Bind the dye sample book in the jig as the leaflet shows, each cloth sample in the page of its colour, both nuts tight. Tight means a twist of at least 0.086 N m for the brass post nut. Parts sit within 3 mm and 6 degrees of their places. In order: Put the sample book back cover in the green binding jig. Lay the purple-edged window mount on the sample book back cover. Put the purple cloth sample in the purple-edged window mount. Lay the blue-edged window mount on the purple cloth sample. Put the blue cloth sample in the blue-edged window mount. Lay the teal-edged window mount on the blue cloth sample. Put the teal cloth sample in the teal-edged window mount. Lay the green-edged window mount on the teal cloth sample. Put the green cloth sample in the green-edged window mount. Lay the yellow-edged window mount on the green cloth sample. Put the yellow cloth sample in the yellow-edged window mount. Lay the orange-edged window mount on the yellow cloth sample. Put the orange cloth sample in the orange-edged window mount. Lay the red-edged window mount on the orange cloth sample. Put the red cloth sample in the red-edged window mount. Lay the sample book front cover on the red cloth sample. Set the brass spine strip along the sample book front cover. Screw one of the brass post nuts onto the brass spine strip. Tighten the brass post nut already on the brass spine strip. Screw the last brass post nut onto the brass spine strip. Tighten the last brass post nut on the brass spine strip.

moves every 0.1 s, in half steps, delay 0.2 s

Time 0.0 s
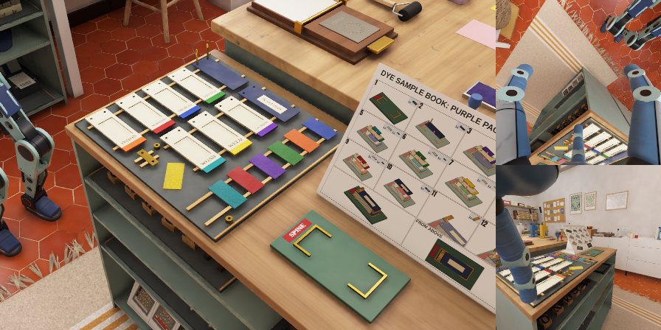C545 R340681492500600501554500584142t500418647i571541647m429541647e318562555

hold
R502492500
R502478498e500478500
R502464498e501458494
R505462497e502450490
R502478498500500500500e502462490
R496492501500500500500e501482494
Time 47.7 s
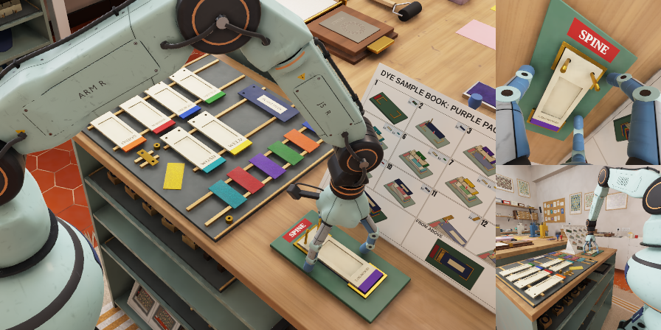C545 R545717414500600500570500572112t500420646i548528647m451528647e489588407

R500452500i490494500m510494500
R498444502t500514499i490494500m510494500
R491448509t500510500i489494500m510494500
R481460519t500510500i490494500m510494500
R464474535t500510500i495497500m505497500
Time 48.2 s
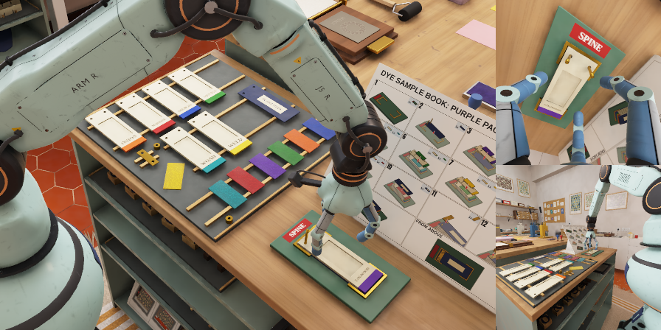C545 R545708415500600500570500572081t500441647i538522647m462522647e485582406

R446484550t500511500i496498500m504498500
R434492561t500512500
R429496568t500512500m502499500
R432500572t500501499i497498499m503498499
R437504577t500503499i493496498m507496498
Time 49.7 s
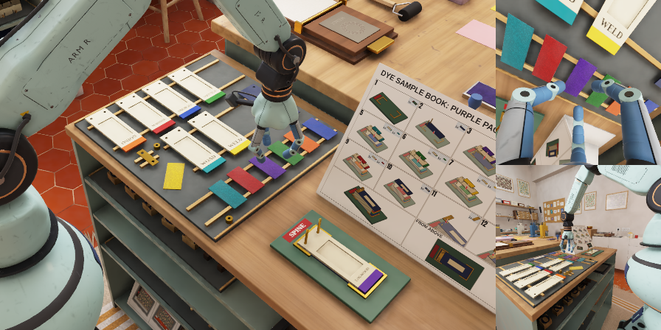C545 R516708469500600499570501572047t500469647i528516647m472516647e470580434

hold
hold
R500510498
R501520496
R500522498500502500500
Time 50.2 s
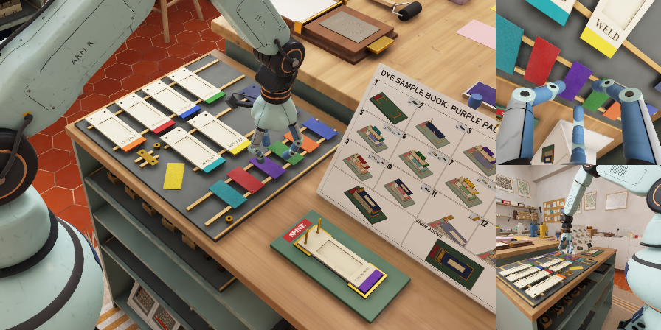C545 R516710470500600500570500572048t500468647i528516647m472516647e470582435

R500520500
R500516500
R500512500
R500506500
hold
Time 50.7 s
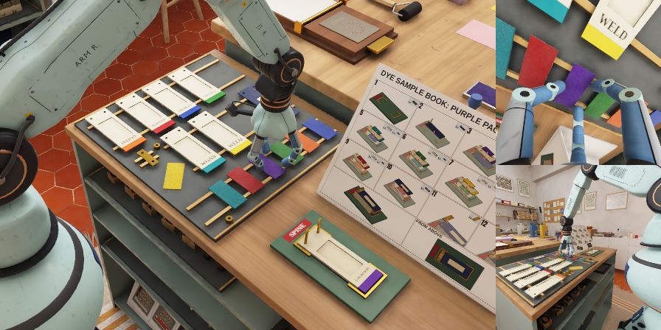C545 R516716470500600500570500571048t500468647i528516647m472516647e472585437

R500502500
hold
Rt500505500i495498500m505497500
hold
Rt500505500i495497500m505497500
Rt500506500i495497500m505497500
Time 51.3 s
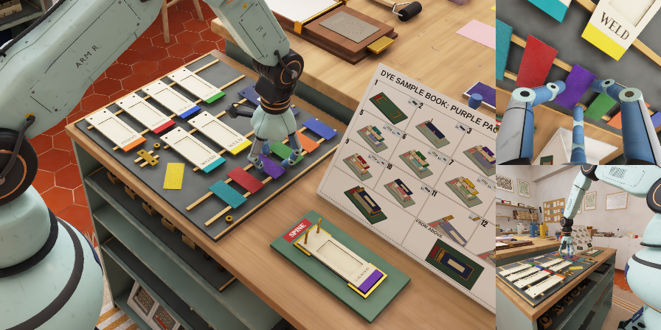C545 R516716470500600500570500571046t500470647i527515647m473515647e473586437

Ri494496499m506497499
Rt500503499i495497498m505497498
Rt500506497i492494496m508494496
Rt500508497i489492495m511492495
hold
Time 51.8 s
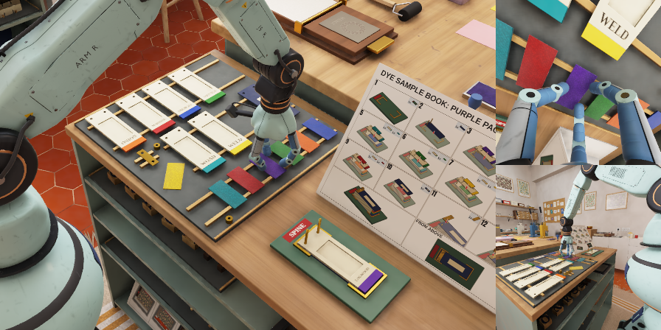C545 R516716470500600500570500571037t500474647i523515647m478514647e472586437

R500502500
Rt500509497
hold
R500500500
R500488500
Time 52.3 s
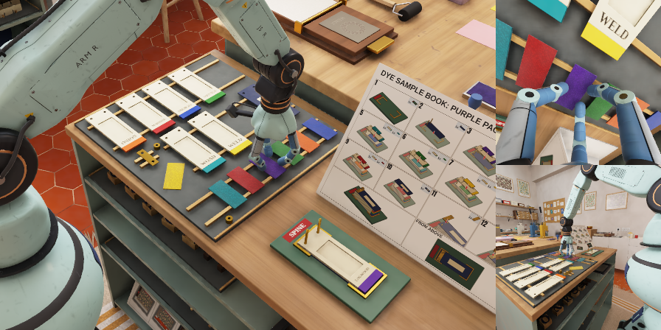C545 R516716470500600500570500571031t500474647i518514646m482514646e473586437

R499474496
R498464484
R497460465
R493462440
R492468422
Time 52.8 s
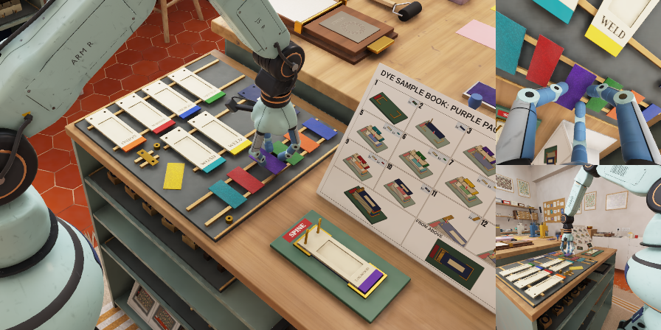C545 R516710467500600500570500571030t500473647i517513646m483513646e471582435

R495474416
R501480415
R513486419
R526488425
R539492429
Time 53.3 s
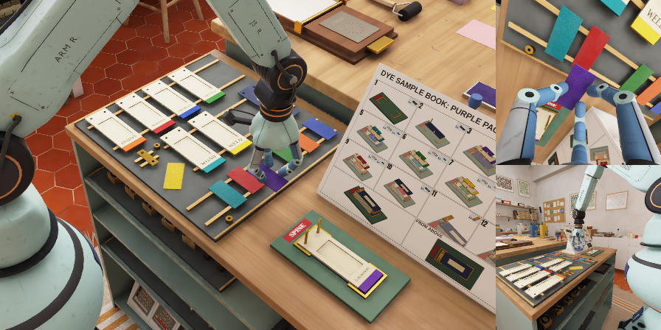C545 R515702446500600500570500571030t500473647i517513646m483513646e468571423

R549496433
R561498433
R569500434
R571502434
R569502436
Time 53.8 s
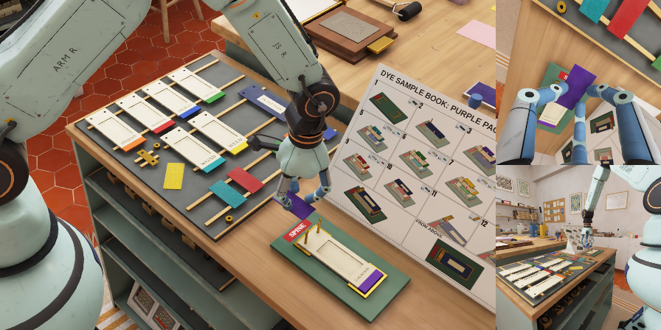C545 R529701426500600500570500571030t500473647i517513645m483513646e473571412

R560508442
R550518451
R540532464498498498500
R530542474
R519544483
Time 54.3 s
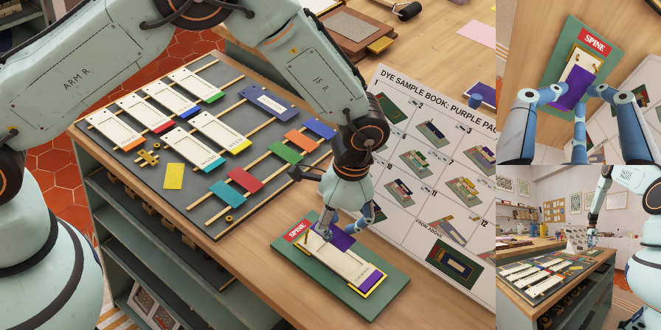C545 R545704411499600500570500571030t500473647i517513645m483513646e483579404

R507536493
R500520498
hold
R500502500
hold
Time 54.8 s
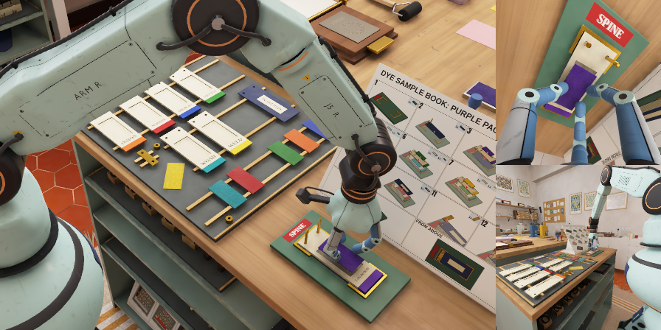C545 R548713407500600500570500572030t500473647i517513645m483513646e489586402

hold
R501506504495502505500
R501512506493502509500
R503512505493500507500
R502510500
hold
